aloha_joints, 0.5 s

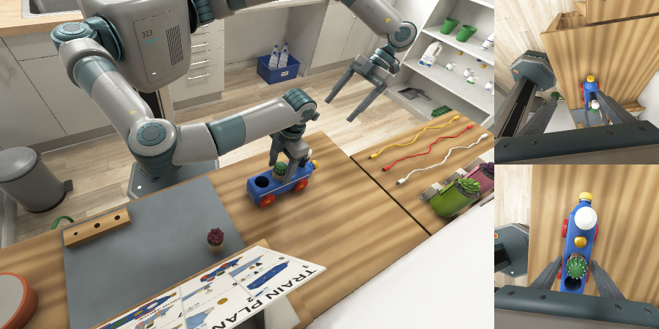R joints 84 16 -81 82 -97 96 -1, 665 -37 883, 0 0 -100, 92 -40 0, 71. L joints 116 26 -146 56 -11 82 -110, 710 235 1001, -22 -51 -83, 92 -40 0, 99. Torso joints 632. Base. Camera 844 -518 1506, -34 54 -77, 79 60 7
[2.032, 0.446, -2.542, 0.981, -0.186, 1.431, -1.928, 0.78, 1.469, 0.283, -1.412, 1.431, -1.689, 1.683, -0.024, 0.56, 0.632, 0.000, 0.000, 0.000]

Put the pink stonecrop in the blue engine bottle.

[2.032, 0.446, -2.542, 0.982, -0.186, 1.430, -1.927, 0.78, 1.512, 0.279, -1.391, 1.426, -1.654, 1.722, -0.022, 0.56, 0.632, 0.000, 0.000, 0.000]
